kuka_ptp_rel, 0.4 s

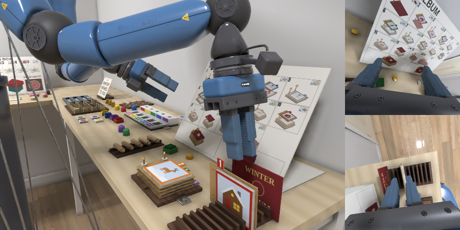R joints 2 36 66 -9 -94 -133, 673 -267 148, 14 -16 -98, -76 -65 0, 19. L joints -42 -9 117 -47 -73 -90, 482 63 187, 82 20 -53, 48 -73 48, 88. Torso joints 794. Base. Camera 632 -674 317, -18 95 -26, 98 18 -2

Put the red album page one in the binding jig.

R: PTP_REL {A1 0.03, A2 0.08, A3 -0.21, A4 0.02, A5 0.10, A6 -0.01}
L: PTP_REL {A1 5.28, A2 -4.79, A3 0.38, A4 -2.65, A5 15.70, A6 -11.70}
